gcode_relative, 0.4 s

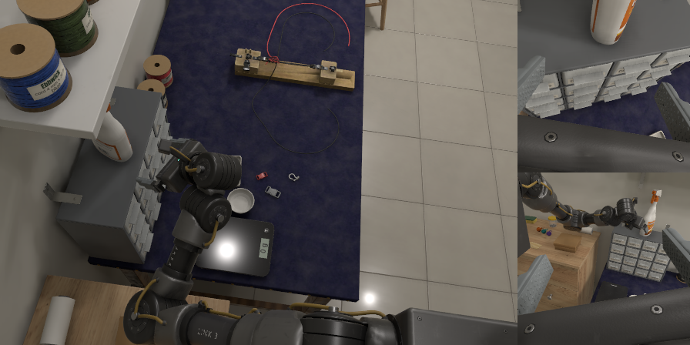R 414 -81 649, -23 97 -7, 91 24 34, 110. L 454 631 391, 33 72 -61, 91 -42 0, 110. Camera -13 397 1295, 47 0 -88, 13 -99 6

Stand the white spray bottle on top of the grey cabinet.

T2 G91 G1 X0.7 Y1.4 Z-1.3
